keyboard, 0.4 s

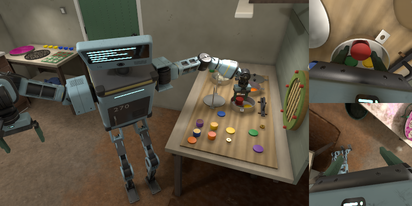R -533 545 541, 0 100 0, -91 0 -40, 110. L 583 920 1268, 0 100 -1, 100 0 -6, 66. Base. Camera 973, -4 58 81, 100 7 0

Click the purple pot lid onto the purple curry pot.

L> a4 r30 s42 k2 q1
